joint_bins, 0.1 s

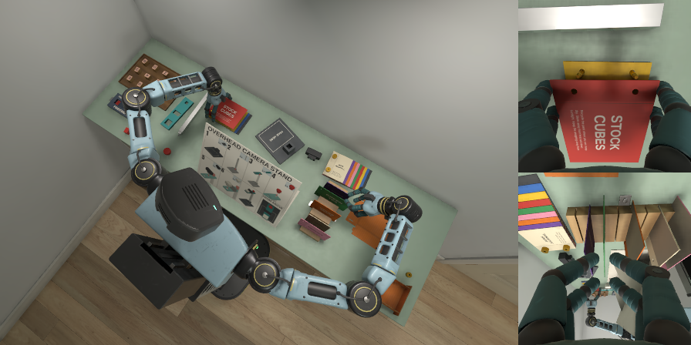R joints 89 69 -91 80 -55 88 4, 478 -327 926, -10 57 -82, -99 -11 4, 11, tips 19 -14 131, 19 14 131, -19 14 131, -19 -14 131. L joints 90 62 -107 83 -89 74 28, 502 392 796, -2 2 -100, 99 11 -2, 112, tips 19 68 129, 19 -68 129, -19 -68 129, -19 68 129. Torso joints 628. Base. Camera 96 -219 2009, 22 20 -95, 64 -77 -2

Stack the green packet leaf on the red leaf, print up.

124 127 127 127 127 124 125 27 128 128 128 128 128 128 128 128 128 128 128 128 127 128 129 125 130 127 123 241 128 128 128 128 128 128 128 128 128 128 128 128 128 128 128 128
